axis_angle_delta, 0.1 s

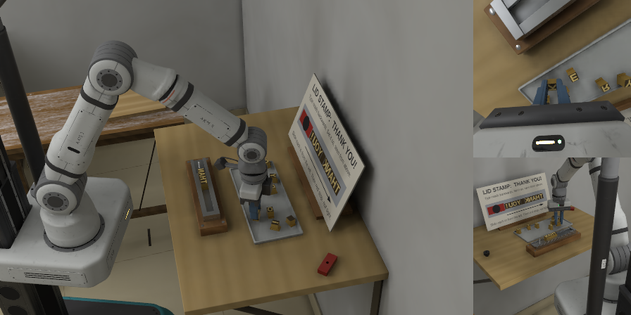R 553 46 37, 0 0 -100, 12 99 0, 17. Camera 725 -1154 1242, -13 75 -64, 99 13 -5

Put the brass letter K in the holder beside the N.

position: -1.2 1.0 3.5; rotation: 0.00 0.01 -1.00 4.6; gripper: 0.0
